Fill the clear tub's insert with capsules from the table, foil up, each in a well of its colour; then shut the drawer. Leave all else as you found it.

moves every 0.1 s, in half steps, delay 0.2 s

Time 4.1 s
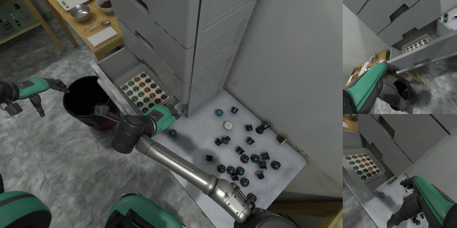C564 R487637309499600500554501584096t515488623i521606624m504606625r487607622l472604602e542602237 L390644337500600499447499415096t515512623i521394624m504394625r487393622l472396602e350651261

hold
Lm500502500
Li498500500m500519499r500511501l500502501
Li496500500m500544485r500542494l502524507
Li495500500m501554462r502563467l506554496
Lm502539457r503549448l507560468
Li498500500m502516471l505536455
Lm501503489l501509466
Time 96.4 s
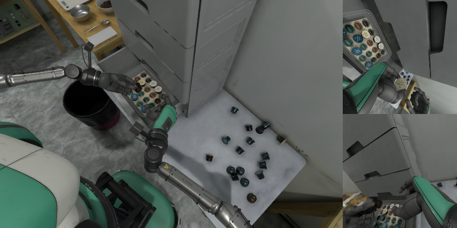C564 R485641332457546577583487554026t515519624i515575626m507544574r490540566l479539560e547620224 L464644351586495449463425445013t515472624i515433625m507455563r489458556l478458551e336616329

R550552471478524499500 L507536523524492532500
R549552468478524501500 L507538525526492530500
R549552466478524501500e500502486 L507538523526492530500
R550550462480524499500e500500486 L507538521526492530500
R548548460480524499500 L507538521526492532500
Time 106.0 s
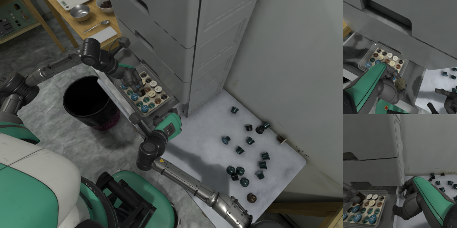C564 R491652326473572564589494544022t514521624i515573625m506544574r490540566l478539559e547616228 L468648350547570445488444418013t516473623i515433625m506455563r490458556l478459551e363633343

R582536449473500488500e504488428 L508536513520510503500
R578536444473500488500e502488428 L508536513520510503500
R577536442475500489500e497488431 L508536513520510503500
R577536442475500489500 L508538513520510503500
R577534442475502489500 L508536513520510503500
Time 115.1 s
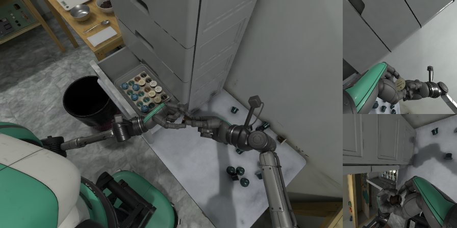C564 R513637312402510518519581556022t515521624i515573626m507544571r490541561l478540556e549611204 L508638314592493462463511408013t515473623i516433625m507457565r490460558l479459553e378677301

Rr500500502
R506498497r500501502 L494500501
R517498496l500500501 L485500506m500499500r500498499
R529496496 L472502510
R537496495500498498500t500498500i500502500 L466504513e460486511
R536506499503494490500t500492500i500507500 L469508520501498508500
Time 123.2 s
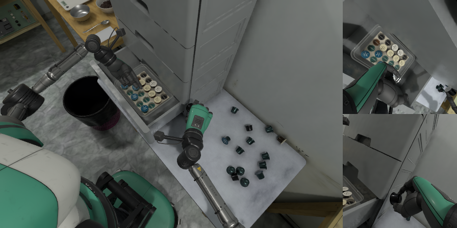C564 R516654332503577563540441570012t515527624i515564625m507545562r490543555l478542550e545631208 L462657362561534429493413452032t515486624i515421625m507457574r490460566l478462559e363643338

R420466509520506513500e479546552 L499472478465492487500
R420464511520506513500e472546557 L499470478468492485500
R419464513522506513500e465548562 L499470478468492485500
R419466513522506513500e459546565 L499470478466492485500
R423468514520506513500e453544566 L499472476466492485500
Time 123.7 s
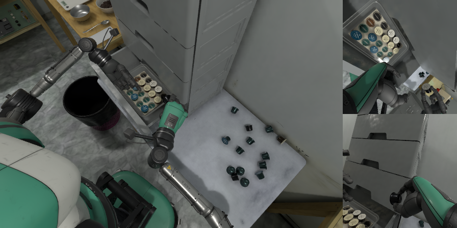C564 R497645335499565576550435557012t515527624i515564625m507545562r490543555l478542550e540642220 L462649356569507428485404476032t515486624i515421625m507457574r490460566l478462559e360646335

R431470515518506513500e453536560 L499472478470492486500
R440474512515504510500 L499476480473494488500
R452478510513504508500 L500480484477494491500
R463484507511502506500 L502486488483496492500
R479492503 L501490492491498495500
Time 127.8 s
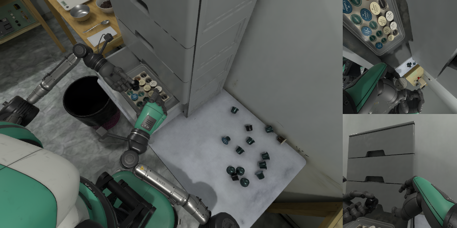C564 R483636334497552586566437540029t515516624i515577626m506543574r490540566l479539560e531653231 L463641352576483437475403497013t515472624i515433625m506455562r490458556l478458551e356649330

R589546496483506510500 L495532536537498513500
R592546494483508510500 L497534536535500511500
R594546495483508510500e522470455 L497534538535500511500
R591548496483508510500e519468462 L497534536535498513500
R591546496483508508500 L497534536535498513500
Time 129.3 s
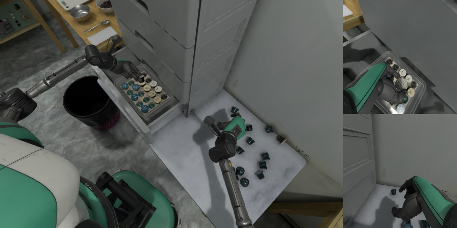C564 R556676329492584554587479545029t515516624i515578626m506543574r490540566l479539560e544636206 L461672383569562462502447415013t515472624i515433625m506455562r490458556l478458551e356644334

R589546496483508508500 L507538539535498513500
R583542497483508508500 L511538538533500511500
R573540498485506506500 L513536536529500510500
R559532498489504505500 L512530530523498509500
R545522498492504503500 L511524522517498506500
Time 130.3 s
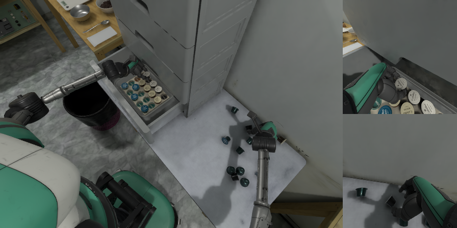C564 R590695326485592535592500539029t515516624i515578626m506543574r490540566l479539560e543636221 L464689399556583495507490401013t515472624i515433625m506455562r490458556l478458551e364650334

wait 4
L500498500
hold
hold
L498498500
hold
R498508502e501496504 L500504500
R495524507500502500500 L502516498
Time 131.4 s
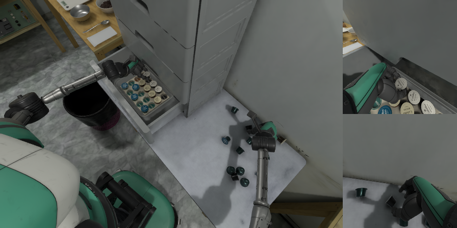C564 R590695327485592535592500539029t515516624i515578626m506543574r490540566l479539560e543636222 L464689399556583496507490401013t515472624i516433625m506455562r490457556l478458551e364650334

R492534511 L502520498
R490534513500502500500 L500516500
R493528509500502500500 L500510500
R493522507 L500510498
R497512504t500506500i500494500 L500510498t501495499i501505499
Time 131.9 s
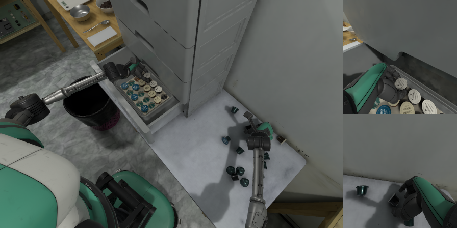C564 R588701329486592535593500538029t515516624i515578626m506543574r490540566l479539560e542637225 L464692399556583496507490401013t515472624i516433625m506455562r490457556l478458551e365651333

R498504502t500512500i500488500 L500510500t501500500i500501500
Rt500512500i500487500 L500506500t500501500i500499500
Rt500510500i500494499 Lt500501500i500499500
Rt500503500i500494499 Lt499502500i500498500
Rt500501499 L500500498t500503500i500497500
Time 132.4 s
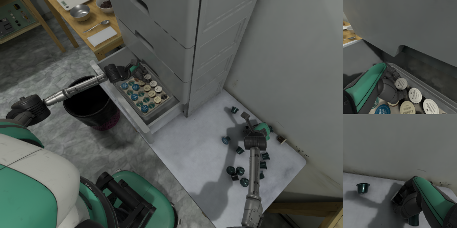C564 R588704330486592535593500537014t515526624i515567626m506543574r490540566l479539560e541639226 L464695399556583495507490401016t515474624i516432626m506455562r490457556l478458551e365652333

R500494500t501505498i501490498m500500497r500500498l500501498 L500498498t500507500i500493500m500501504r500502503l500501503
R500484500t501510497i502488497r500500497l501500497 Li500495500m500502507r500503504
R500470500t501511497m500500497r500500497l501501497 L498492500t500505500m500502507r500502506l501502506
R500458498t501512497m500500497r500500497l501501497 L498486500m500500506r500500504
R489456494504500503500i501489497m500500497r500500497 L500478500m500500505r500500502l500500503
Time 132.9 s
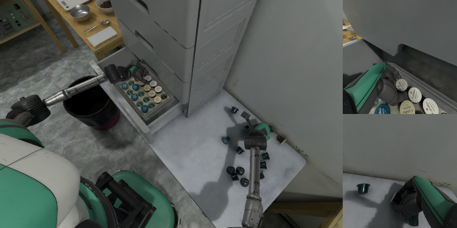C564 R587703330486592535593500538012t515526624i515564625m506544572r490540564l479539558e541639226 L464695399556583496507490401024t515480624i516425626m506456566r490459559l478459553e365652333

R467466489512496504500m500500497r500500497l500500498 L500474500r500500502l500500502
R446474482517492506500 L502474482498500498500r500500502e489490505
R432470479521488507500m500500497r500501497l500500498 L509474451495500495500r500500502e482494498
R424466477523488507500 L519470424493500495500r500500502l501500501e483500494
R420466477523488509500m500500497r500501498l500501498e503486434 L526464411491500493500
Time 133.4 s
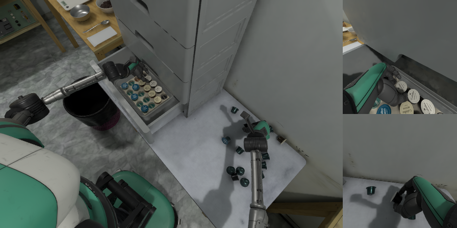C564 R581693328483589542592499540012t515527624i515564625m507544568r490540560l479540554e543637217 L464690398557582495507489401026t515482624i516425626m506457574r490460564l478461558e364650333

R420468477523488509500 L533460406489500492500
R422468477523488509500m500501498r499501498 L539454406487502492500
R420470477523488509500 L543452407487502494500
R420468477525488509500 L545452409487502494500
R422470477525486509500 L547452410489502494500
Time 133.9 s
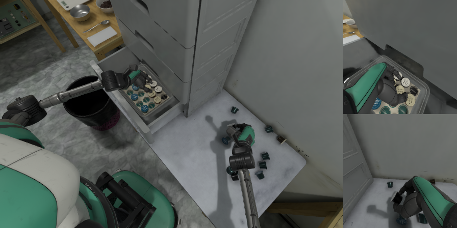C564 R560684323473578557587495549012t515527624i515564625m507544564r490542557l478541552e543634200 L472680375562578489506481402027t515482624i516425626m506457574r490460566l479461559e362652332

R422470477525486509500 L547452410489504494500e546514504
R422468479523488507500 L547454410487504492500t500504500i499496500e550514505
R422468479523488507500 L545456409487502492500e559516500
R422470479523488509500 L547460408489502494500e565518495
R424470479523488509500 L549464408489502494500t500501500i500499500e572518492
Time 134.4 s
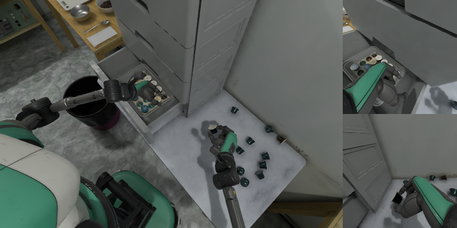C564 R539675318461561569582489556012t515527624i515564625m507545563r490542556l478541552e540634187 L484667350566572479503470405028t515483624i515424626m506457574r490460566l479461559e374656332

R430472480523490507500 L549474410489502494500e570518487
R438476483521490507500 L546480414489502494500e565516483
R447478487517492506500 L540484427489502494500e555512481
R459484490514494504500 L532490444491502495500e542510486
R473490492508496503500 L519494464
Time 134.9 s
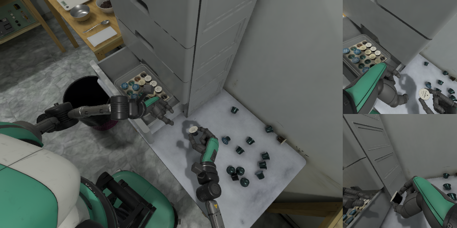C564 R519667313450544575577482561012t515527624i515564625m507545563r490542556l478541552e533640179 L497658325570566471500460408032t515486624i515421626m506457574r490460566l479461559e392661329

L508498483
R496498499502500500500
L500500500
hold
hold
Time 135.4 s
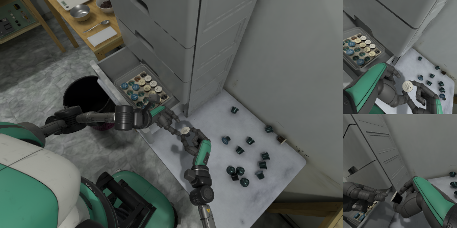C564 R512664311447538576575480562012t515527624i515564625m507545563r490542556l478541552e529644176 L502657317571563468499456410032t515486624i515421626m506457574r490460566l479461559e399662327

hold
L513512494501496494500t500498500i500502500
L524522485504492486500t501493499i501507499m500500499r500500499l500500499
L527524483504492486500t500498500i500502500m500500501r500500501l500501500
L522518487504494488500t500495500i500505500m500500499r500500499l500500499
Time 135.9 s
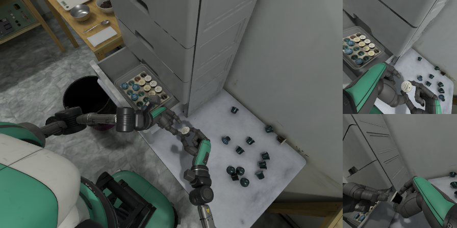C564 R512664311447537576575480562012t515527624i515564625m507545563r490542556l478541552e529645176 L503658316572562469499456410032t515486624i515421626m506457574r490460566l479461559e399663326

L515512492503496490500t500500501i500501500m500500501r500500501l500500501
L509506495t500494500i500507500
L502504498500498498500t500490500i500511500
Rt501508498i501492498r500501500l500501499 Lt500488500
Rt500503499i500497499l500501500 Lt500498499i500502499m500499500r500500499l501500499
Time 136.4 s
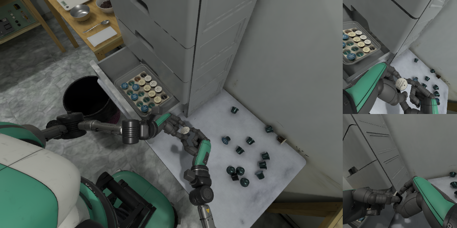C564 R512664311447537576575480562012t515527624i515564625m507545563r490542556l478541552e529645176 L508662314579556475499459409023t515480624i515428625m506457574r490460566l478461560e399666322

Rt500499500i500501500r500499500l500500501 Lt501496498i501506497m500500498r500500497l501500498
Rt500499500i500501500r500499500l500499501 Lt502492498i502510497m500500497l501500497
Rt500498500i500502500 Lt501492498m500500497r500500497
Rt500498500i500503500 Lt501491498i501509498m500500497r500500497l501500497
Rt500495500i500507500m500500502r500500501l501500501 Lt501490498i501510498m500500497r500500497
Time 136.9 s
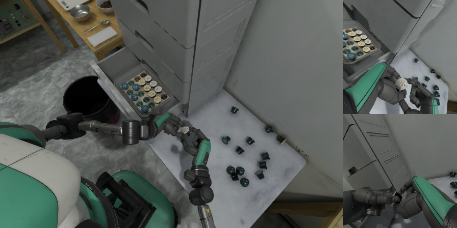C564 R512664311447537576575480562015t515525624i515566625m507545563r490541556l478541552e529645176 L509662314579556475500459409013t515474624i516434625m506457572r490460564l479461557e398666322

Rt500494500i500508500m500499505r500499502l501498503 Lm500500497r500500497l500500498
Ri500506500m500498507r500499506l500499503 Lm500500497r500500497l500500498
Rm500499507r500499504l501498503
Rm500500505r500500503l501499503 Lm500500497r500499497l500499498
Rm500501503r500500502l501499503
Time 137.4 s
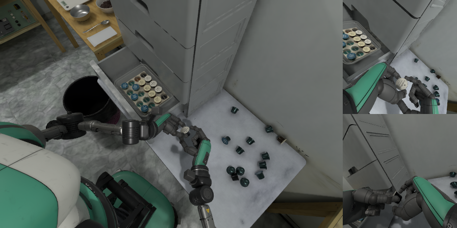C564 R512664311447537576575480562025t515519624i515574625m507543569r490540561l478540555e529645176 L508662314579556475500459409013t515473624i516434625m507456567r490460559l479461554e399666322

Rr500500502 Lm500500497
Rr500500502 Lm500499498r500499499l500499499
Rm500500501r500500502l500500501
R505496495r500500502 L494496501
R510494487l500501501 L487490504m500499499r499499499l500499499
R515490478 L477484507
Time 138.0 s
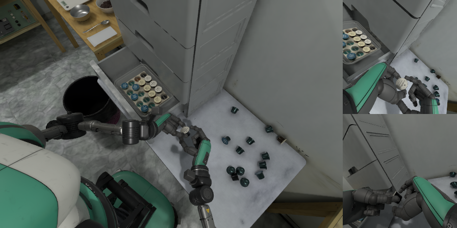C564 R512664311447537576575480562026t515518624i515575625m507544574r490540565l479538558e529645176 L508662314579556475500459409013t515473624i516434625m507456563r490459557l478459551e399666322

R520488472498500500500t500502501i500497500 L470480510
R532498474491502495500t500504501i500496500 L469486522504500503500e475488517
R543512480481504491500t500501500i500499500 L471494536507502507500
R555520481473506488500t500505499i500495499m500500499r500500499 L471500549511502510500
R564524478470508486500t500502500i500499500m499500500r500500501 L468502556511502510500
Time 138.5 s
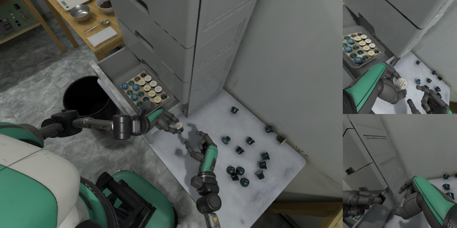C564 R518663305449542575576481563022t515521625i515572625m507544574r490540566l478539559e530637171 L502659317579557476500461408014t515473624i516434625m507455562r490458556l478458551e394665324

R566526477468510483500t500504500i500496500r500500499 L464500560511502510500
R566524477468510483500t501507499i501493499m500500498r500501498l501500498 L462500559513502512500e458474525
R568524475468510483500t500499500i500501500m500500501r500500501l501500500 L463504562513502512500e458472525
R568526475468510483500m500500501r500500501l500500501 L467508564513502512500
R566526477466508485500 L469516562513502512500
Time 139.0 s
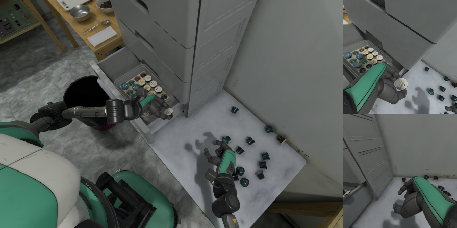C564 R536670299462568563579488560013t516527624i516566625m506543573r490541565l479539558e538616173 L492659333572567481501471404014t515473624i516434625m507455562r490458556l478458551e384660330

R564526478466508485500 L472524559514502512500
R564526478468508483500 L474534557514502512500
R564528478468508483500 L477540553513502512500
R564528478468508483500 L481544552513502510500
R563528480468510483500 L483546550513502510500
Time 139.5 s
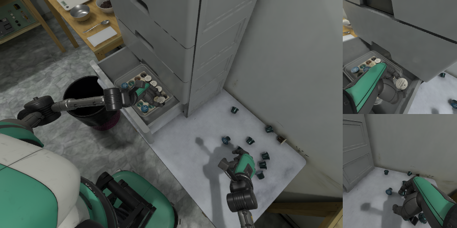C564 R555678292477588542582494557019t515523624i515571625m506543574r490540566l478539560e538617174 L484666350564576488502483401014t515473624i516434625m507455562r490458556l478458551e374655333

R565528481466510483500 L487548551511502510500e486490502
R566528479466510483500 L493548552511502510500e494492503
R565528481468508483500 L499546550511502510500
R565530481468508483500 L506544545509500509500
R561528482472508484500 L513538536507500509500
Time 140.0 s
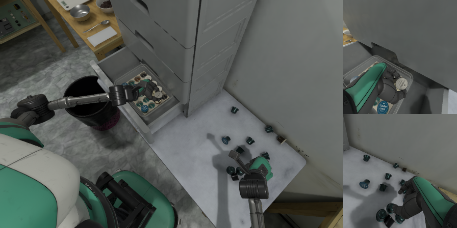C564 R573686285492599514586499550019t515523624i515571625m506543574r490540566l478539560e539628180 L481679364556583495500493400014t515473624i516434625m507455562r490458556l478458551e369652334

R555524483474508486500 L516532530507502507500
R544518488479508489500 L517524525505502505500
R532514490485506490500 L514518518503500505500
R517508494491502493500 L509508509502500502500
R506502497 L504502503
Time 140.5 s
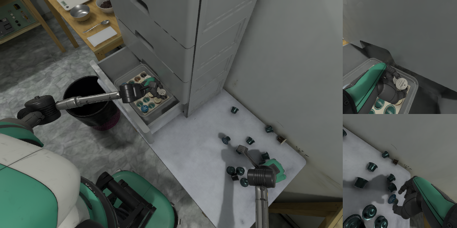C564 R587693279503600491590501544019t515523624i515571625m506543574r490540566l478539560e540637190 L484688373550586499499499400014t515473624i516434625m507455562r490458556l478458551e375654334

R502498500
hold
hold
R500516498 L502510500502500502500
R501532496 L502518500505500505500
R501538494 L502518500
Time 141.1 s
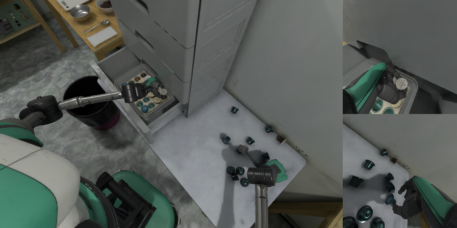C564 R589694279506599488590500544019t515523624i515571625m506543574r490540566l478539560e540638191 L485689373550587499499500400014t515473624i516434625m507455562r490458556l478458551e376654334

R503532494 L502512502502500502500
R503524496 L500512500
R500518498t500503500i500498500 L500512500t501493498i501507498r500499500
Rt500505500i500495500 L500512500t500498500i500503500r500499500
Rt500505500 L500508500t500501500i500499500r500501500
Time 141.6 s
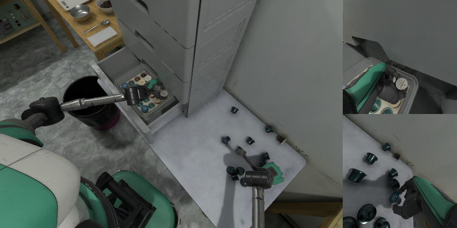C564 R589702278505599488590500544019t515523624i515571625m506543574r490540566l478539560e538640192 L485694374547588501499502400014t515473624i516434625m507455562r490458556l478458551e378656333

Rt500504500i500495500 Lt500501500i500499500r500501500
Rt500500499i500499500 Lt500501500i500498500
Rt500504499i500495499m500500499r500500499l500500499 L500500498t500502500i500498500
Rt501509498i501491497m500500497r500500497l501500497 Lt500506500i500494500m500501502r500500501l500501501
R500490498t501511498i501489497 L500498498t500506500i500494500m500501505r500501504l501503503
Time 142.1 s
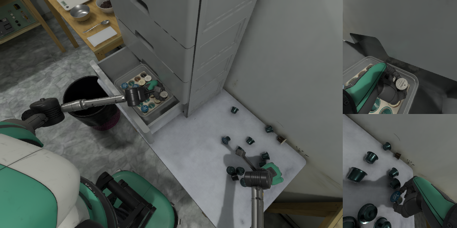C564 R589703277506599488590500544013t515527624i515567626m506543574r490540566l478539560e538641192 L485695374547588501499502400017t515475624i515432625m507455562r490458556l478458551e378656333

R500476498m500500497r500500497l501501497 L498494500m500501506l500501504
R500464500t500511497m500500497r500500497 L498488500t500502500i500498500m500500506r500501507l501501503
R496458501t501511497m500500497r500500497l500500498e509478495 L500482500m500500506l501501505e499490510
R483462510501494506500m500500497r500500497l500500498 L500474500m500500505r500500504l501501504
R468472516500486514500 L496470499502502500500t500501500r500500502l500500504
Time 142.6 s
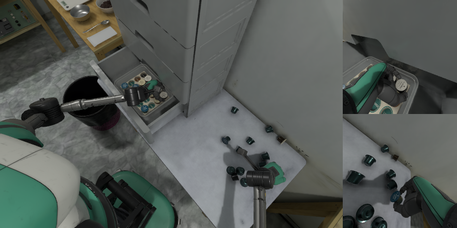C564 R589698277506599488590500544011t515528624i515566625m506544569r490540561l479540556e539639191 L485694373548588501499502400026t515481624i515425625m507456570r490460562l478460555e378656333

R455476522499480520500i502489497m500500497r500501497l500501498 L482468487504508499500r500500502l500500502
R446474527501476522500 L470466472506516497500
R442474528501474522500m500500497l500501498 L468462455509524495500
R442472528501476522500m500501498r499501499 L475456446511528495500
R442472528501476524500 L490452444513532494500
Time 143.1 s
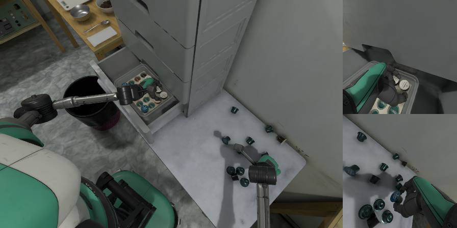C564 R578690283493599489581513558011t515528624i516566625m506544565r490541558l478541553e540636191 L481685370549587501491506401027t515482624i515425625m506456574r490460566l479461560e372653334

R444474527501476524500 L502450444513534494500
R444476529499476522500m500501499r500501499 L512450445513534496500
R444476529499476522500 L517452450515536496500e486474510
R444474529501476524500 L519454452515536496500e490474513
R444474529501476524500 L521456452513534494500t500503500i500497500
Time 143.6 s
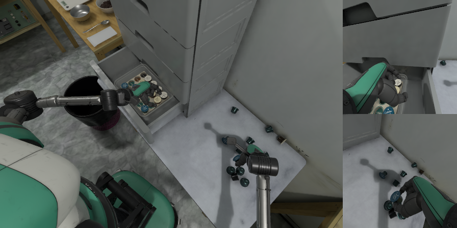C564 R562683290476596485562527574012t515528624i516566625m506545563r490542556l478541551e541637196 L481672354552585496463519409027t515482624i515425625m506456574r490460566l479461560e361647335

R442476528501474522500 L523460453513534494500t500504500i500496500
R442476528501474522500 L522464455513536496500
R442476528499476524500 L525470453513536496500
R441476530499476524500 L527478453513534494500
R441476530501476522500 L529482453513534494500
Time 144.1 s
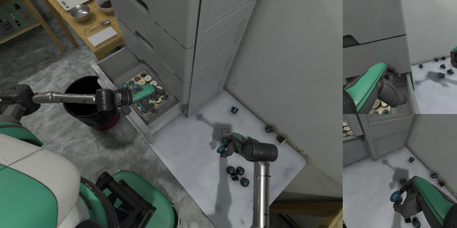C564 R546677298460589478536537586012t515528624i516566625m506545563r490542556l478541551e541640205 L487662342554584490437532429032t515486624i515421625m506456574r490460566l479461560e361642338

R442478528501476522500 L529484453515534494500
R442478528501476522500 L531486454515534494500
R442478528501476522500 L531490454513536496500
R442478528499476522500 L530490456513534496500
R442478528499476522500 L530490456513534494500
